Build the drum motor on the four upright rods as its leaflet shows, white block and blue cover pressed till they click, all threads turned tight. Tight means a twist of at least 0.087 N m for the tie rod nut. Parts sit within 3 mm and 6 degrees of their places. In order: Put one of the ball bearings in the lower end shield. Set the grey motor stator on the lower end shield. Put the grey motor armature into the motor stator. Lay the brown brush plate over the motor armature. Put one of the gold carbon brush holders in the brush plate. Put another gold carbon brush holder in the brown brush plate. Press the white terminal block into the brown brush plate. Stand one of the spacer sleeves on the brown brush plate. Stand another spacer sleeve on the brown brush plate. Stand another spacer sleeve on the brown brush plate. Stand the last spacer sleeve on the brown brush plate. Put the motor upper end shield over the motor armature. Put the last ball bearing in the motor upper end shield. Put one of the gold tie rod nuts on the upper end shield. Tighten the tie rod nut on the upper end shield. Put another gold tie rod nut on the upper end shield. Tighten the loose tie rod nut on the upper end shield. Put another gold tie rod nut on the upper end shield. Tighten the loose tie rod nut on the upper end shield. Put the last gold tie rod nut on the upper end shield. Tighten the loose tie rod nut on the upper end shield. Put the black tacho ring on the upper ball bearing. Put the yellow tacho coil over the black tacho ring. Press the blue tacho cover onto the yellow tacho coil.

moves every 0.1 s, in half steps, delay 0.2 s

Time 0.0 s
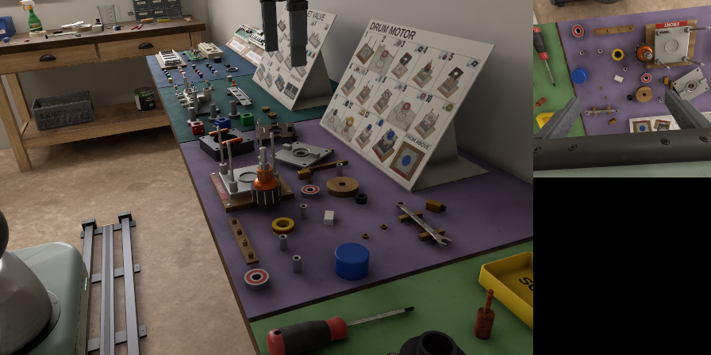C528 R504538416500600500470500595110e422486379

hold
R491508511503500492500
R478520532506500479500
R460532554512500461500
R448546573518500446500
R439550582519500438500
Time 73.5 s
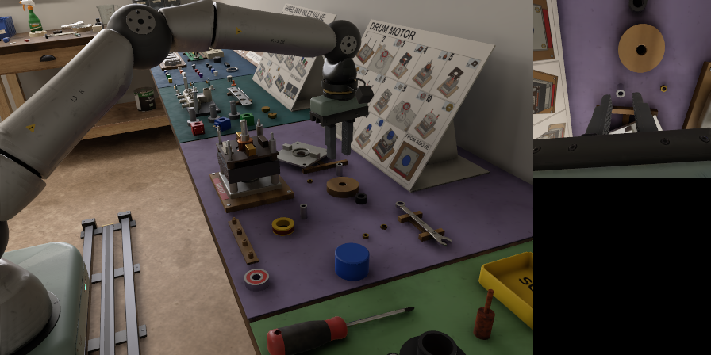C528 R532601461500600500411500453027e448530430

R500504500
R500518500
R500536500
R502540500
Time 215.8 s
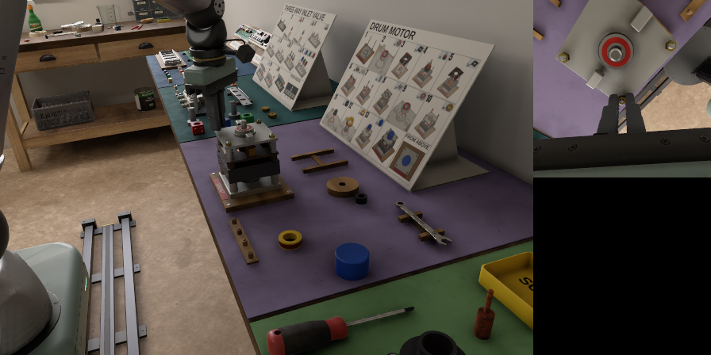C528 R470581459500600500435500424009e427489386

R500500498500616500500
R500500498500616500500
R500500498500616500500
R500500498500618500500
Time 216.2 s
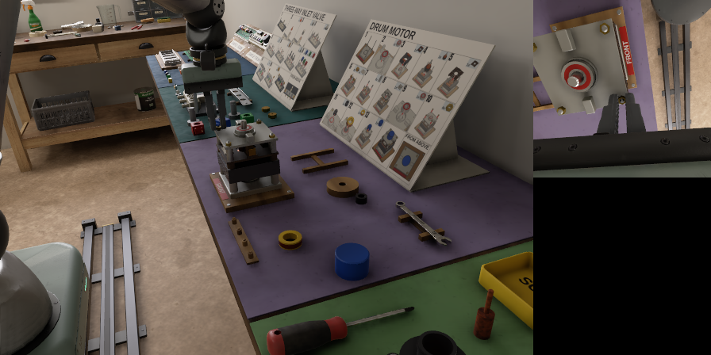C528 R470581459500600500400500503009e424489388

R498500498500618500500
R498500500500618502500
R498500500500616502500
R498500500500616500500
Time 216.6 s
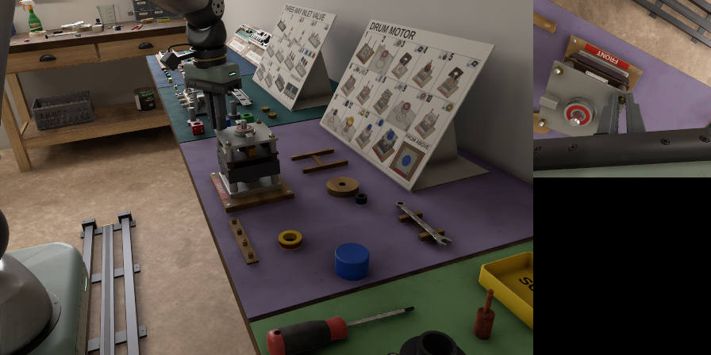C528 R470581459500600500440500580009e422488390

R498500500500616500500
R498500500500616502500
R498500500500616502500
R498500500500616500500
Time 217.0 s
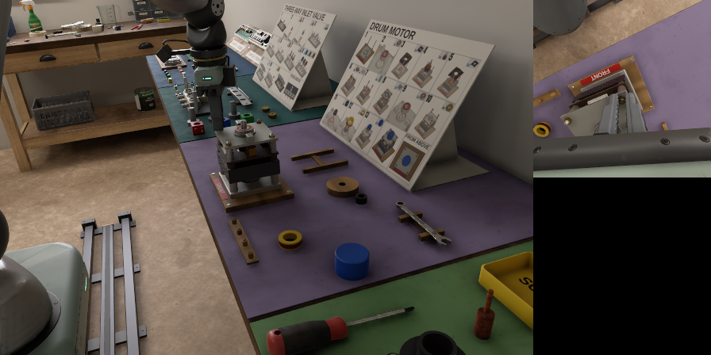C528 R470581459500600500524500597009e419488392

R498500500500616500500
R498500500500618500500
R498500502500618500500
R500500502500616500500
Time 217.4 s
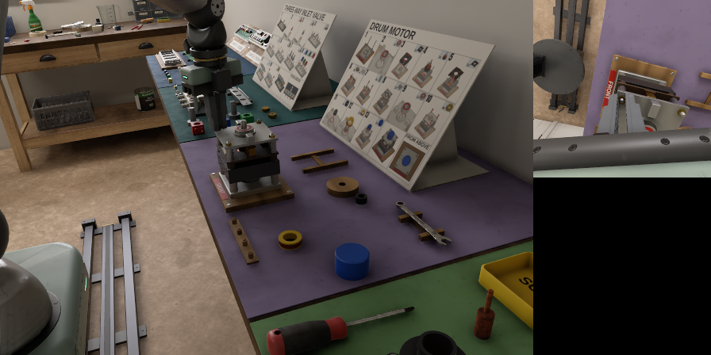C528 R470581459500600500591500542009e417488394

R500500502500608500500
R500500502500568500500
hold
hold
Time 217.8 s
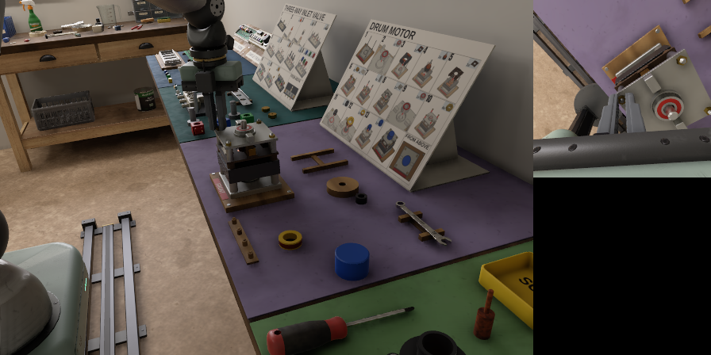C528 R470581459500600500593500462009e415488395

hold
R500500502500500500510
R500500502500500500506
hold
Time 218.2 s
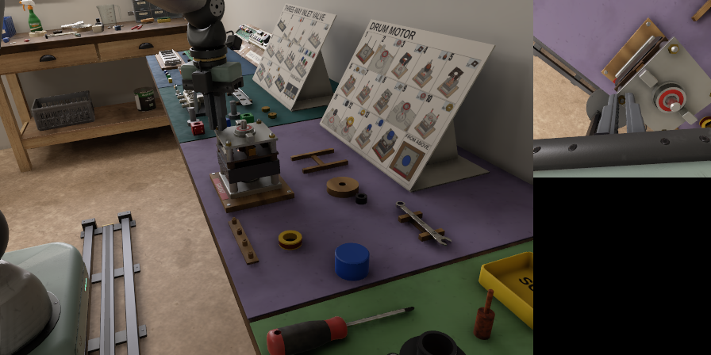C528 R470581459500600500591500458011e415488395

hold
R500500498500472500500
R500500498500426500500
R502500500500396500500
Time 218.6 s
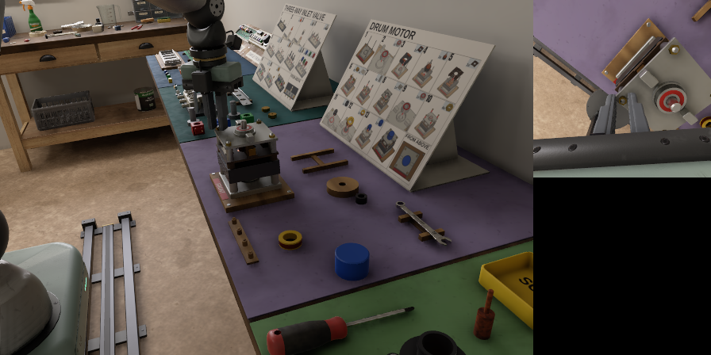C528 R470581459500600500594500466015e416488395

R500500500500388500500
R500500500500386500500
R500500500500386500500
R500500500500386500500
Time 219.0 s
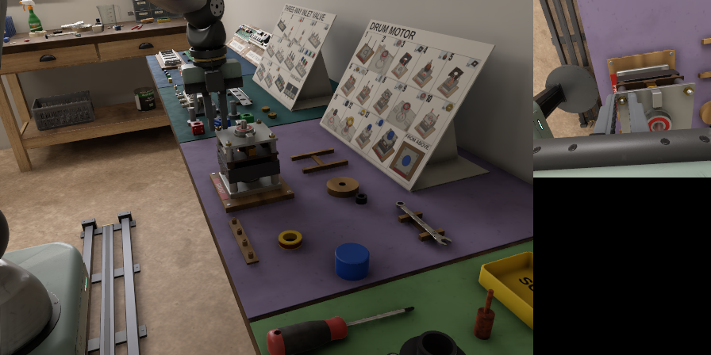C528 R470581459500600500589500546015e418488393

R500500500500386500500
R500500500500386500500
R500502500500386502500
R500500500500386502500
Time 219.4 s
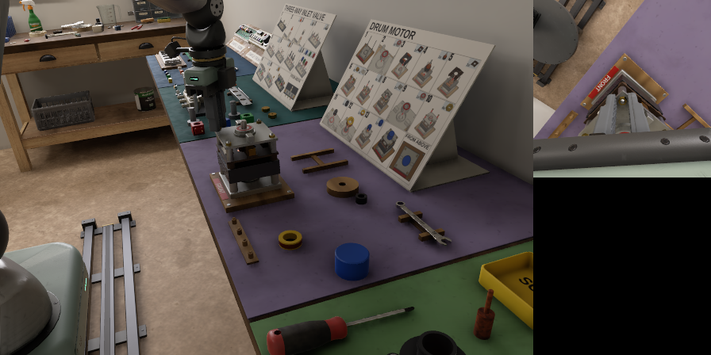C528 R470581459501600500522500598015e420488392

R502500500500386500500
R500500500500386500500
R500502500500386500500
R500500500500386500500
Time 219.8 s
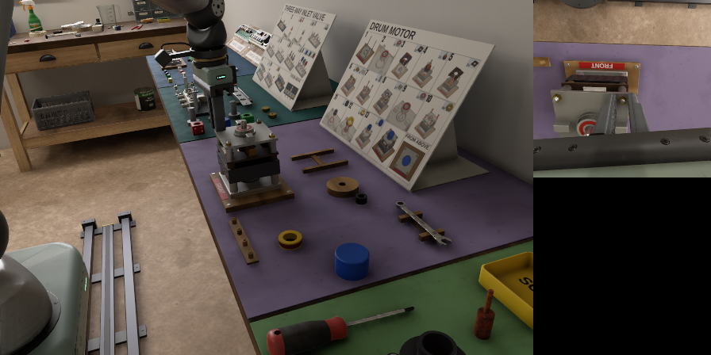C528 R470581459500600500439500579015e422488390

R500500500500386500500
R500500500500386500500
R500500500500386500500
R500500500500386500500
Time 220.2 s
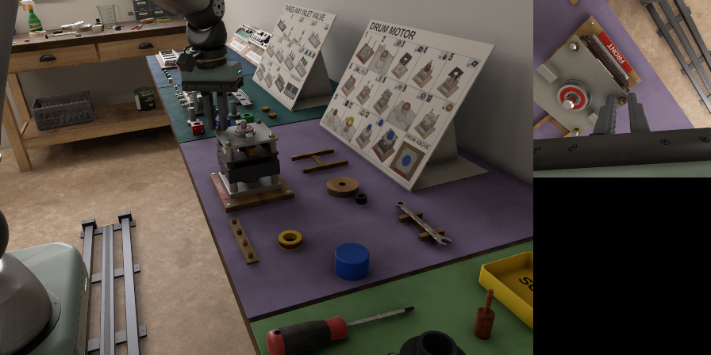C528 R470581459500600500400500505015e425489388

R500500500500386500500
R500500500500386500500
R500500500500386500500
R500500500500386500500
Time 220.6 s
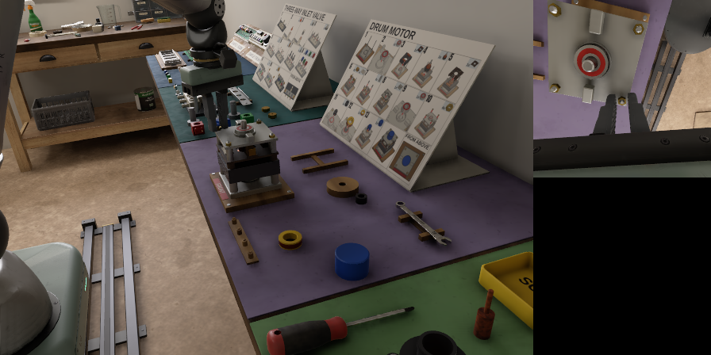C528 R470581459500600500432500426015e428489386

R500500500500386500500
R500500500500412500500
R500500500500458500500
hold
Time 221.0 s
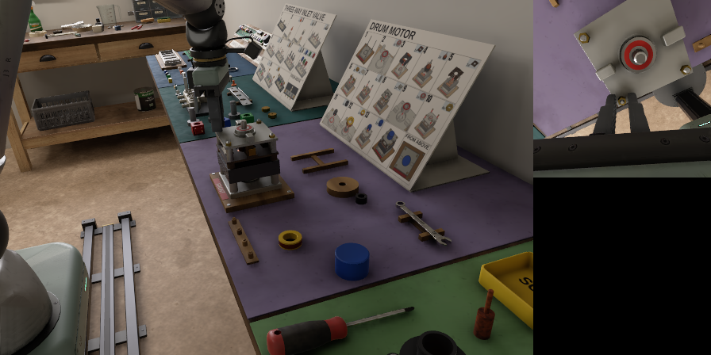C528 R470581459500600500505500400015e431490384

hold
R500500500500500500485
hold
hold
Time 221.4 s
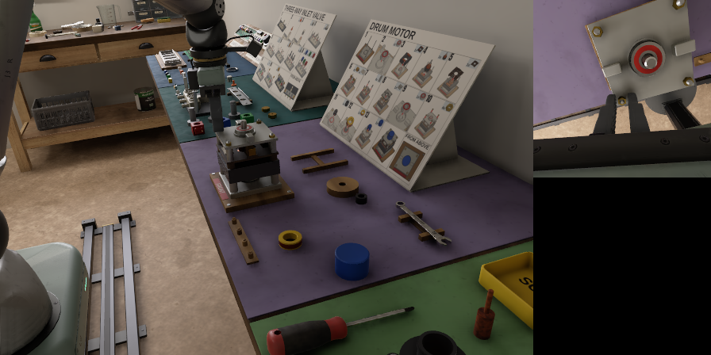C528 R470581459500600500510500400009e431490384

hold
R500500500500510500500
R500500500500550500500
R500500500500590500500
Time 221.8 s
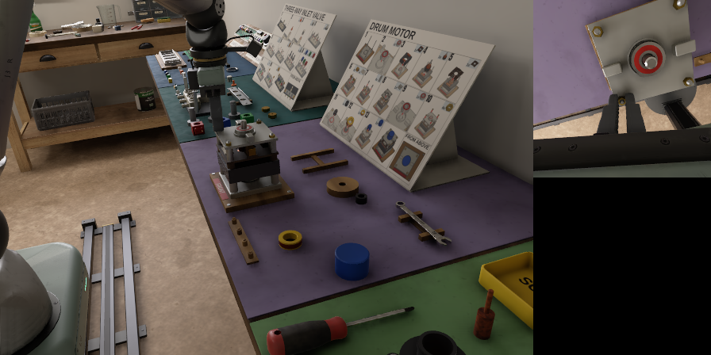C528 R470581459500600500507500400009e431490384

R500500500500610500500
R500500500500614500500
R500500500500614500500
R500500500500614500500
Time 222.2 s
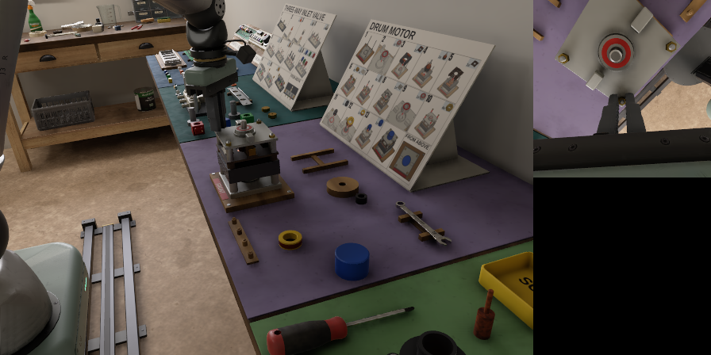C528 R470581459500600500436500424009e428489386

R500500500500614500500
R500500500500614500500
R500500500500614500500
R500500500500614500500
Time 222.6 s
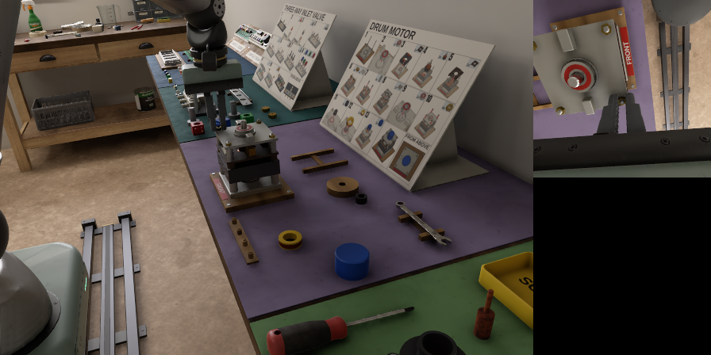C528 R470581459500600500400500500009e425489388

R500500500500614500500
R500500500500614500500
R500500500500614500500
R500500500500614500500
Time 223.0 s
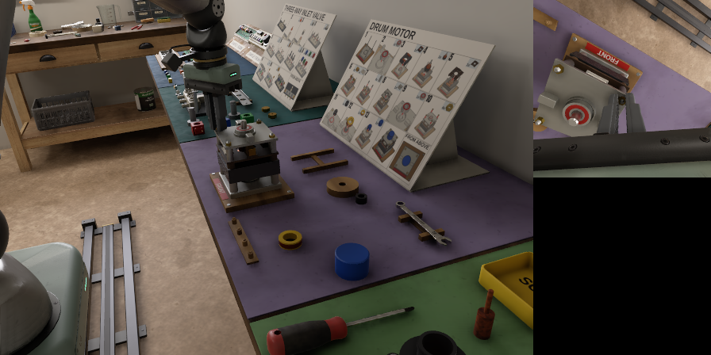C528 R470581459500600500436500577009e422488390

R500500500500614500500
R500500500500614500500
R500500500500614500500
R500500500500614500500
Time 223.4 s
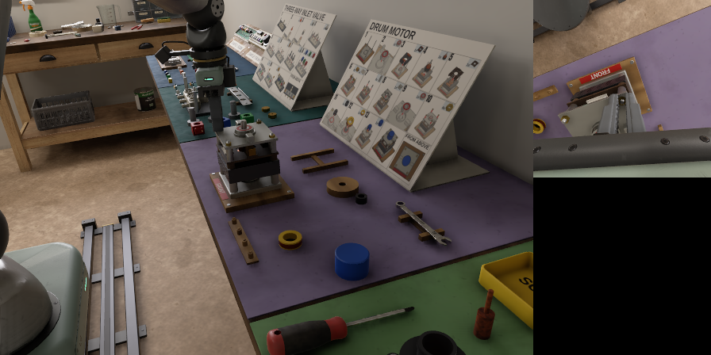C528 R470581459500600500518500598009e420488392

R500500500500614500500
R500500500500614500500
R500500500500614500500
R500500500500614500500
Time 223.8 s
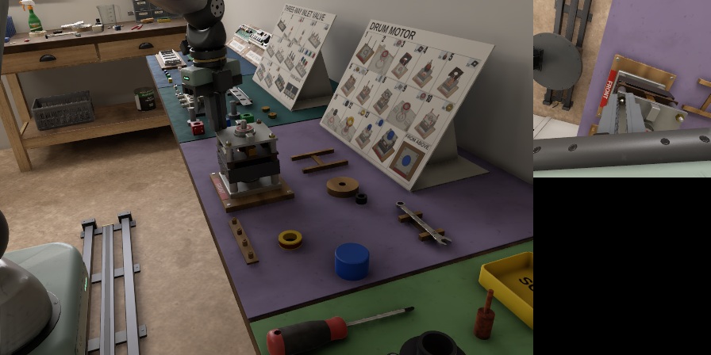C528 R470581459500600500587500550009e418488394

R500500500500614500500
R500500500500606500500
R500500500500566500500
hold
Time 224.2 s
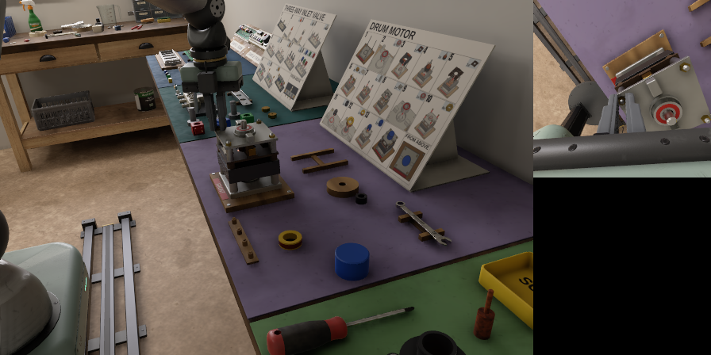C528 R470581459500600500595500468009e416488395

R500500500500504500500
hold
hold
R500500500500498500510
